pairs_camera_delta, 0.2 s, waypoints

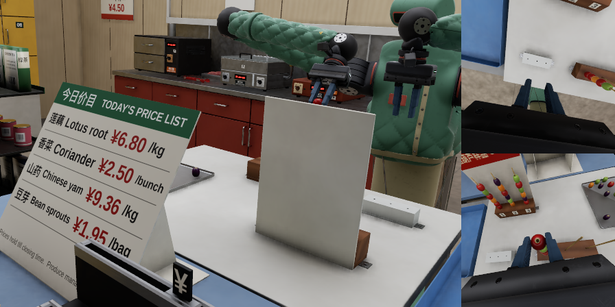R 251 -149 1264, -43 83 -37, -83 -20 52, 29. L 437 -105 1115, -5 96 28, -78 -21 59, 28. Base. Camera 476, 5 -96 -28

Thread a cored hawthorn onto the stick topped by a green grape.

R: position x=-1 y=+6 z=+0 rotation rx=-0.1 ry=-0.1 rz=+0.1 grip=-4 | L: position x=+0 y=-1 z=+0 | base forward=+0 left=+0 turn_left=+0.0
